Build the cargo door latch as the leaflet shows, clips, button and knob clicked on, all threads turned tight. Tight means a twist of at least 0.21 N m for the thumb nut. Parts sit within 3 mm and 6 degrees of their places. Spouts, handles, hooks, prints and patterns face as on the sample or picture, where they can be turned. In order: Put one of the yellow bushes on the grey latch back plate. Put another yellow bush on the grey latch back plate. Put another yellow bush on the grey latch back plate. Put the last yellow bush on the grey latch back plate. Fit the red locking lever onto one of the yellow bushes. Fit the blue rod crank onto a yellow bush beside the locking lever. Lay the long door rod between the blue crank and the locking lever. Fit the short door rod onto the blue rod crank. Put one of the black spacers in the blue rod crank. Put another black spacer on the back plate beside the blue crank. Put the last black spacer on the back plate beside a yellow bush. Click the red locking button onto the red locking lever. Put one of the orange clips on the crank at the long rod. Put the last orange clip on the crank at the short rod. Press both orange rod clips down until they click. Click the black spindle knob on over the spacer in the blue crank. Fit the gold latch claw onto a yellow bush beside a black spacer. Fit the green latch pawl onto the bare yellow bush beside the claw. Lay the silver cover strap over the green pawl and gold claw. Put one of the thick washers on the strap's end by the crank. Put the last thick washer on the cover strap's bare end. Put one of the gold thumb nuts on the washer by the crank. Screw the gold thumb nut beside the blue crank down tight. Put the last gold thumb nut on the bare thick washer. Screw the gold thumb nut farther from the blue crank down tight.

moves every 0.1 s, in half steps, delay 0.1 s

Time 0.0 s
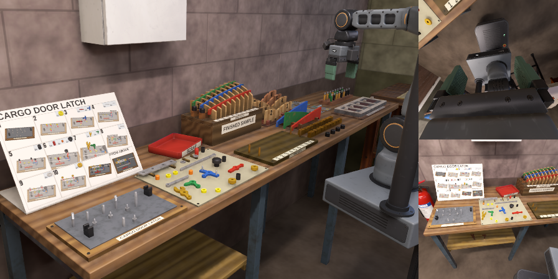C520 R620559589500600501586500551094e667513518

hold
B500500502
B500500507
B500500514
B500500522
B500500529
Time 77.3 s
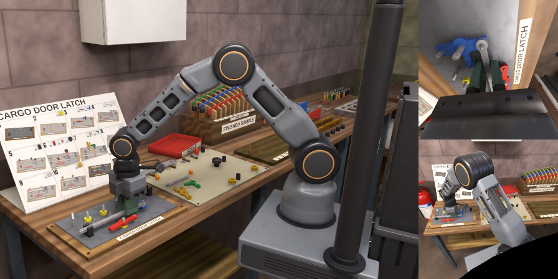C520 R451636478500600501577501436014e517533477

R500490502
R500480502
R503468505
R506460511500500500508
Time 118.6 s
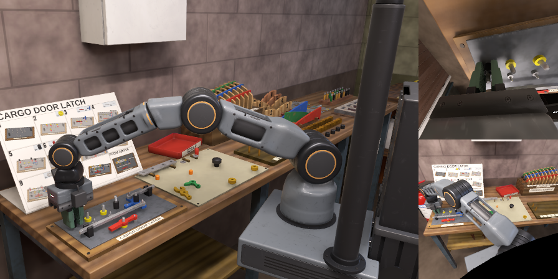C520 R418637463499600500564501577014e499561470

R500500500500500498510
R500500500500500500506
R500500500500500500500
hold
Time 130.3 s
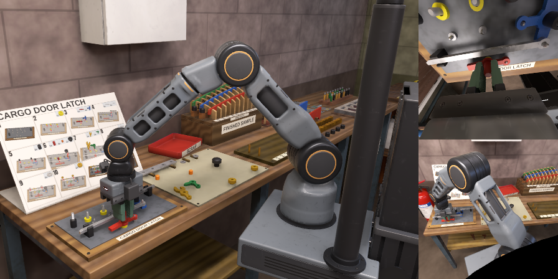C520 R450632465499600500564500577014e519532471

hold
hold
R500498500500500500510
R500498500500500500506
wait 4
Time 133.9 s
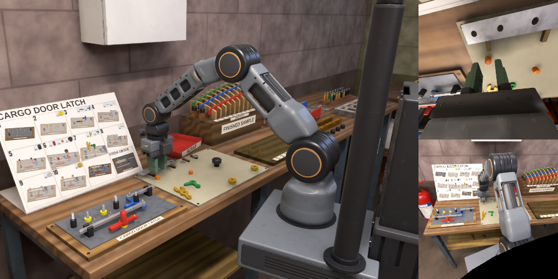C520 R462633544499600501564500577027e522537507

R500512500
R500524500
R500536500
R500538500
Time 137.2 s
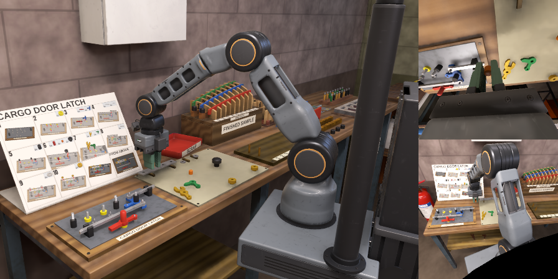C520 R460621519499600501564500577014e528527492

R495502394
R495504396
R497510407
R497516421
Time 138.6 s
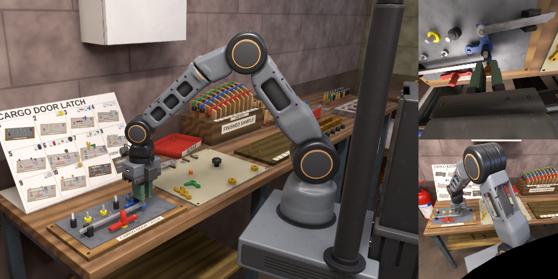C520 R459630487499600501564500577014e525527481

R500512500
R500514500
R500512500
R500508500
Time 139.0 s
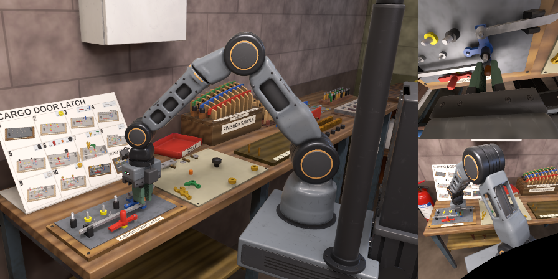C520 R459632487499600501564500577014e524528481

R500504500
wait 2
R500500500500500500510
R500500500500500500506
hold
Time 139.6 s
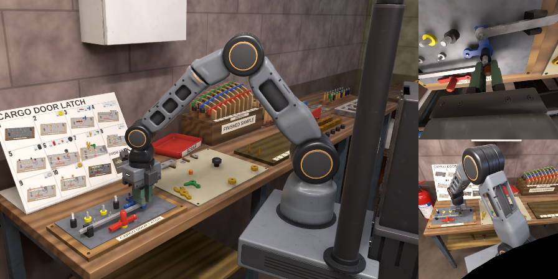C520 R459633487499600501564500577017e524528481

hold
R500494500
R500484500
R501474504
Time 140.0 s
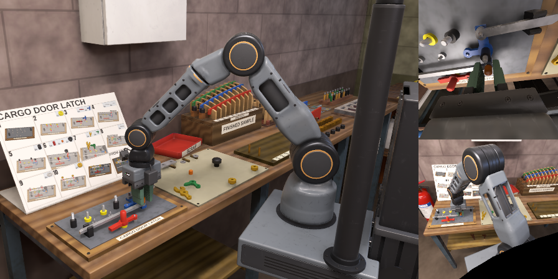C520 R459631487499600501564500577020e524528481

R503464510
R509464524500500500507
R518468543
R529478565500498500500
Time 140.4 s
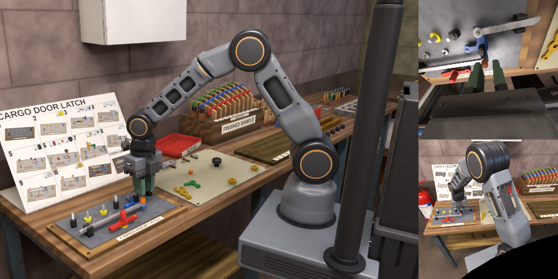C520 R461624492499600501564500577020e529525482

R535484582500496500500
R541492595500494500500
R544496603500494500500
R546500604500494498500
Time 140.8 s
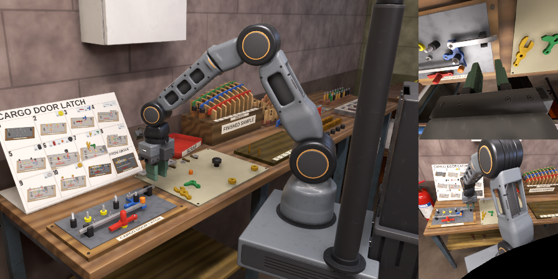C520 R469622511498600500561501579027e534522489

R545500606500494498500
R546500604500494500500
R545500606502494500500
R544502603502494500500
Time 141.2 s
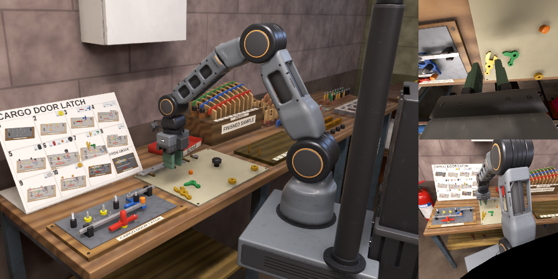C520 R479622533499600500557501582027e538523497

R540506597502494498500
R536512584500494498500
R530520571
R524528556500498500500
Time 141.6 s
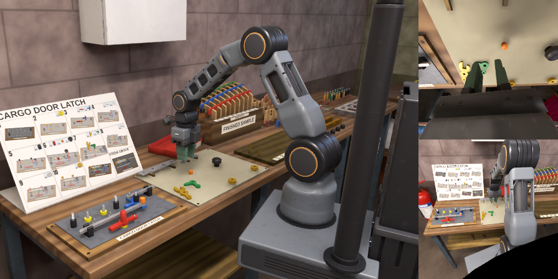C520 R487624551499600500554500584027e538525505

R518536543502498500500
R510538526
R504534513
R501522504
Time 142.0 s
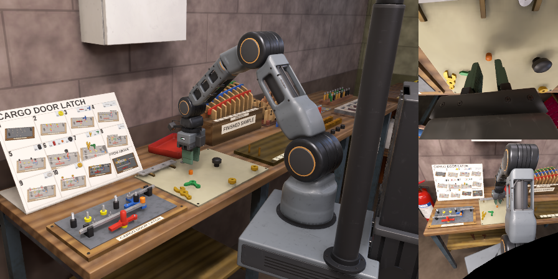C520 R489632557499600500553500585027e537529511

R500510500
hold
hold
hold
R500512500
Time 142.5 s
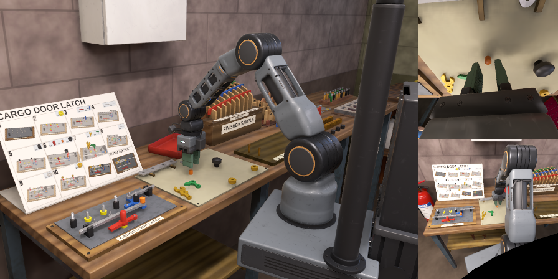C520 R489633557499600501553500585027e536530511

R500524500
R500536500
R500536500
R500528500
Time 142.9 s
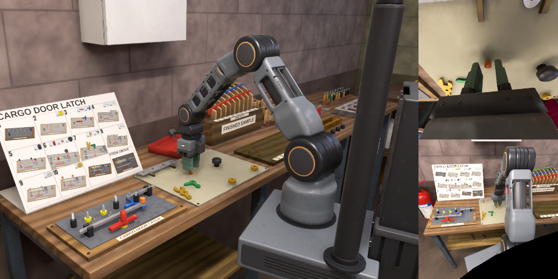C520 R489638557499600501553500585027e534532513

R500514500
R500506500
hold
hold
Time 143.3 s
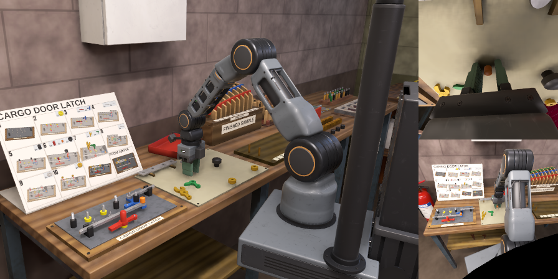C520 R489642557499600501553500585027e533533514

R500500500500500500473
hold
hold
hold
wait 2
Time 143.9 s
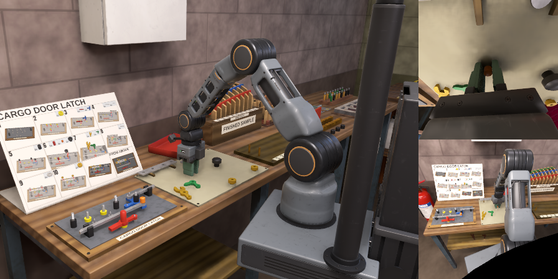C520 R489642557499600501553500585014e533533514

hold
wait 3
R500490500
R500476498
R499458496500492500500
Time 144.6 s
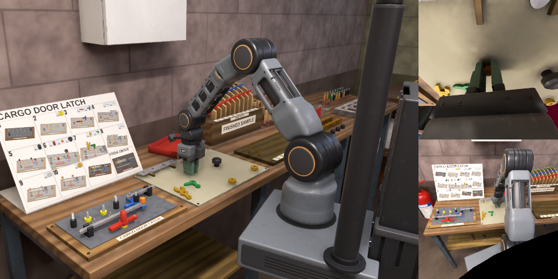C520 R489639557499600501553500585014e534532513

R493446491500484500500
R488442482500480500500
R481444475500476500500
R477454466500472500500
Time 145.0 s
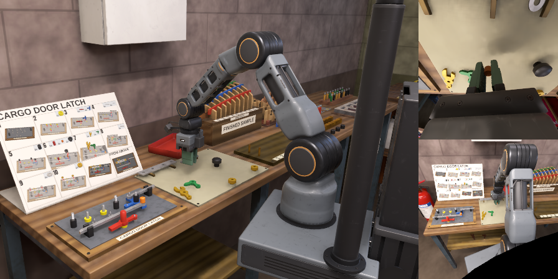C520 R487628554499600501541499591014e537527508

R470464459500470500500
R467474451498468500500
R463480448498464500500
R463490446500462500500
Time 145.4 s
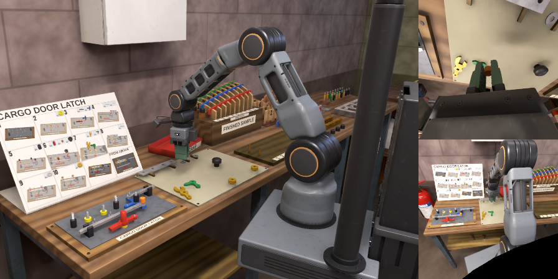C520 R480622544499600500518500598014e537525502

R463496446500462500500
R463498446500462500500
R463500448500460500500
R465500448500460500500
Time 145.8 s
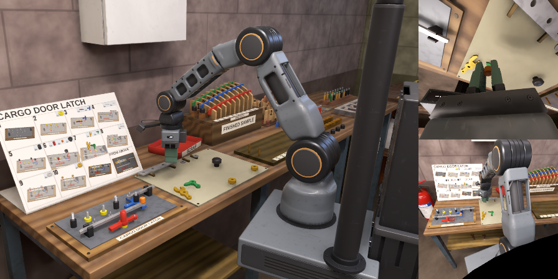C520 R472621533499600501490499600014e534525498

R465500448500462500500
R463500448500462502500
R463500446498462500500
R463500446498462500500
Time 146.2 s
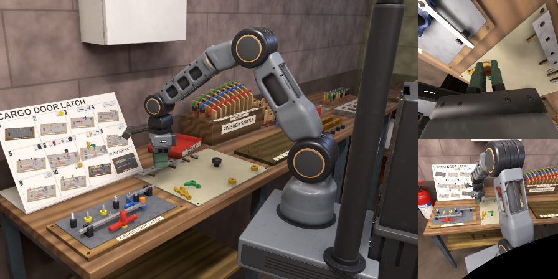C520 R465621522499600500463499593014e531526494

R462500444500460500500
R458502441500460502500
R457504437500462500500
R455508435500464500500
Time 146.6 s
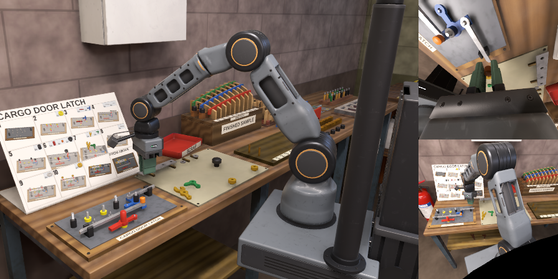C520 R456621510499600500438499579014e526528489

R455514435500466500500
R461524446500474500500
R472530459500482500500
R485530478498490502500
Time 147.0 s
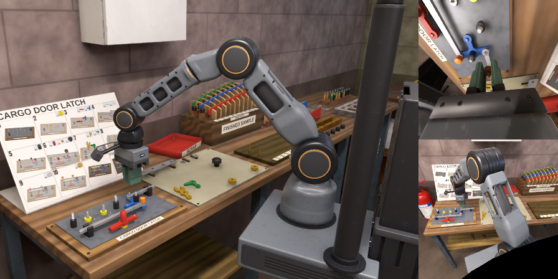C520 R448626498500600501424499565014e519532485

R495526491
R500514500500500500500
R500506500
hold
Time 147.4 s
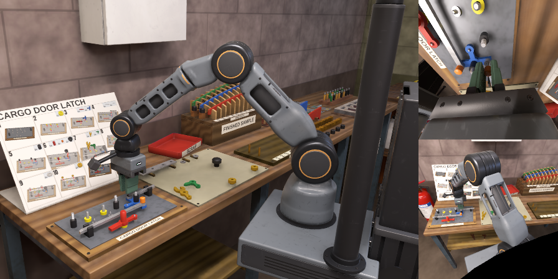C520 R447629497499600500423499564014e518534485

hold
R500502500
R500506500
R500512500
R500514500
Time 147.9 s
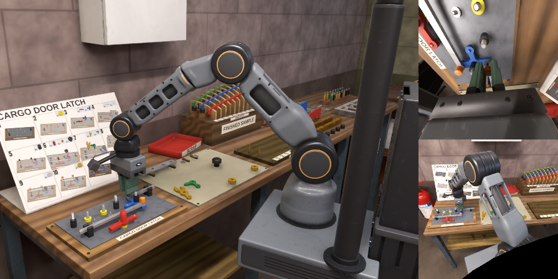C520 R447630497499600500423499564014e517534485

R502512500
R502508500
R500504500
hold
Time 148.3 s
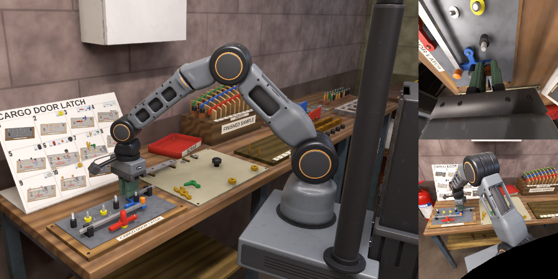C520 R447633497499600500423499564014e516535485

hold
hold
R500500500500500500510
R500500500500500500506
hold
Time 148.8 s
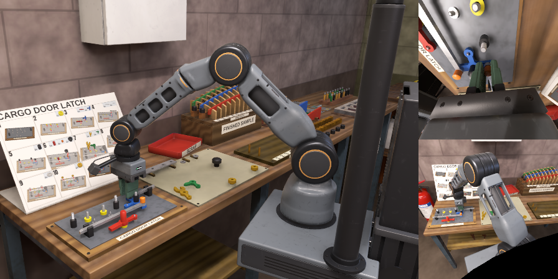C520 R447633497499600500423499564018e516535485

hold
R500496502
R500488502
R502474498
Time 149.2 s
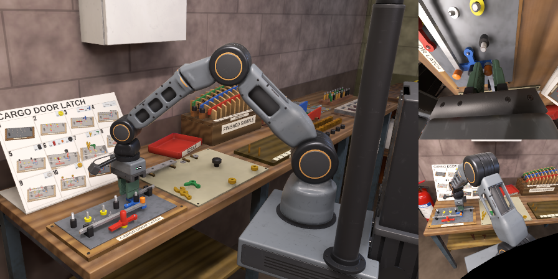C520 R447632497499600500423499564020e517535485

R505458497
R514460488
R530480476
R532502472500500500530
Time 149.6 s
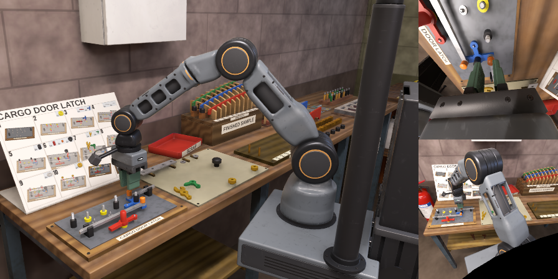C520 R450625495499600500423499564020e521530484

R521514483
R507516495
hold
hold
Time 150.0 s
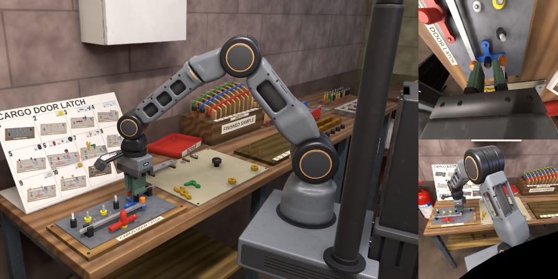C520 R453628492499600500423499564020e522529483

hold
hold
hold
R500500500
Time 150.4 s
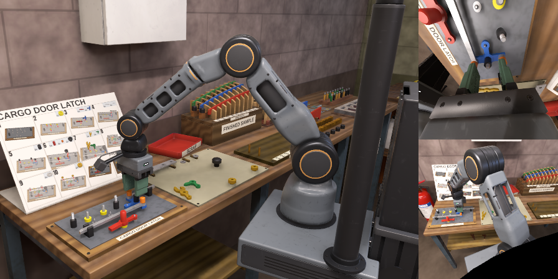C520 R453627492499600500423499564048e522529483

hold
hold
R500508500
R500516500
R500514500
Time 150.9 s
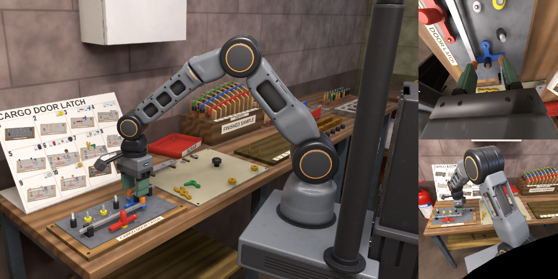C520 R453628492499600500423499564050e522530483

hold
hold
R500512500
R500518500502500502500
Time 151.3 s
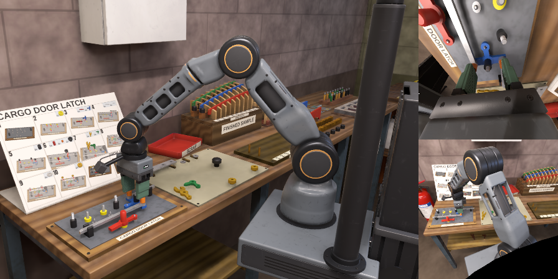C520 R453629492499600500423499564050e521530483

R500526500
R500532500502500502500
R500534500502500502500
R502536500
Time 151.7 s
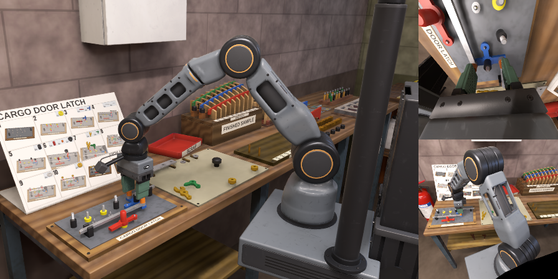C520 R453629492497600501423497564050e521530483

R502536500502500500500
hold
R500536500499500496500
R500536500497500492500
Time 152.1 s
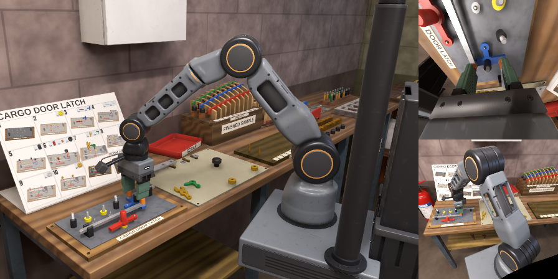C520 R453629492496600501423496564050e521530483

R500536500495500491500
R502536500495500493500
R502536500497500495500
R502534500
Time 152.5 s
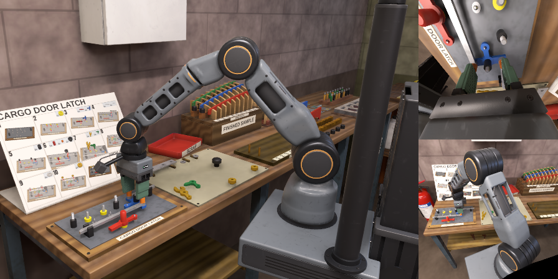C520 R453630492500600498423501564050e520531483

R502526498500500498500
R502518498502500500500
R502510500502500500500
R500504500502500500500
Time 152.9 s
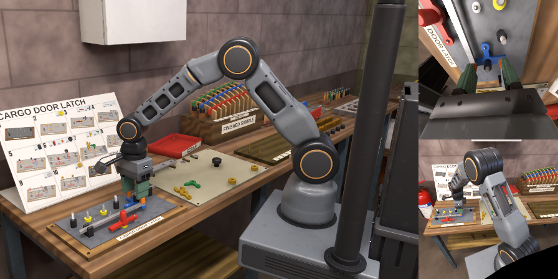C520 R453630492499600499423500564050e521531483

hold
R500504500
hold
hold
R500494500
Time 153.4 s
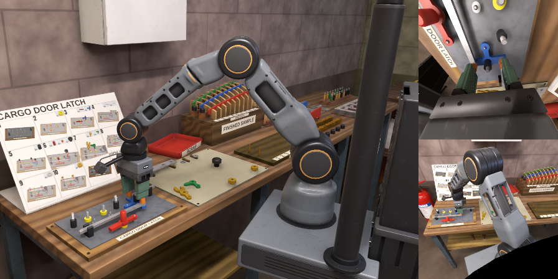C520 R453630492499600500423499564050e521530483

R502484500
R503470507500502500500
R510464514500504500497
R518464531500508500500
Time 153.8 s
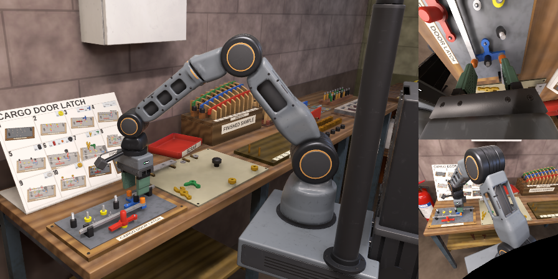C520 R454624494499600500424499565050e524528483

R532472547500514500500
R545480565500522500500
R555488579500530500500
R560494586500534500500
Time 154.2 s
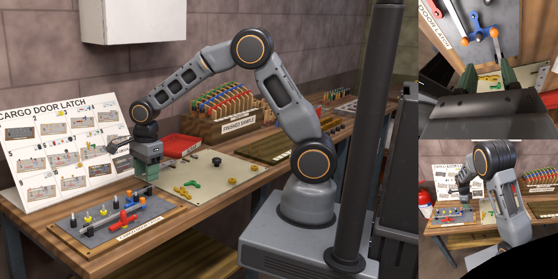C520 R463620506499600500435499576047e531524487

R560498588500536500500
R557500581500536500500
R554502577500538498500
R552502576502538498500
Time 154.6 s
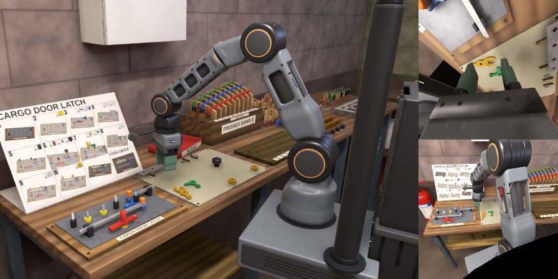C520 R475619523499600500457500590047e538521493

R552500576502538498500
R550500572500538500500
R550500570500538500500
R550500572500538500500
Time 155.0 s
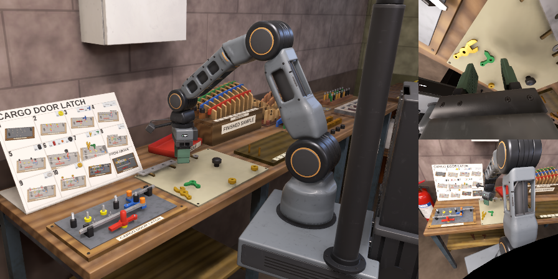C520 R486620539499600500484500599047e542521498

R550500572500536500500
R552500576500538498500
R553500578502538498500
R553502578502536500500
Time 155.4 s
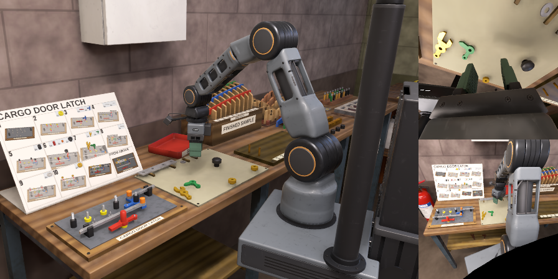C520 R497619555499600500511500599047e545522504

R554506577500532500500
R548510572500528500500
R545516565500526498500
R537524552500520500500
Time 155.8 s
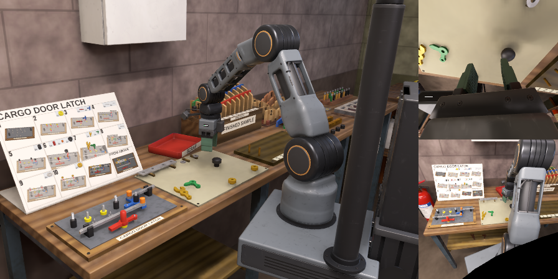C520 R507621569499600500532500595047e547525511

R530530543502516500500
R522540531502512500500
R513542520500510498500
R506540511500506500500
